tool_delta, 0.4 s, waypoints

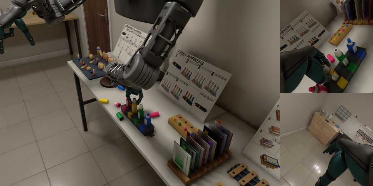R -442 283 743, 0 100 0, -73 0 -69, 94, tips 15 -8 124, 23 100 126, 6 102 125, -10 40 66. L -24 677 953, 0 100 0, -99 0 -16, 17, tips 14 -30 124, 24 -64 125, 5 -62 125, -10 -43 56. Base. Camera 1585, 1 54 84, 100 -1 0

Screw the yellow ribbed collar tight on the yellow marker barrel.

R499475522499498470461t500520500i500479500m500480500r500500500 L500501495500500502519t500512500i500488500m501486500r500501503 B500500500
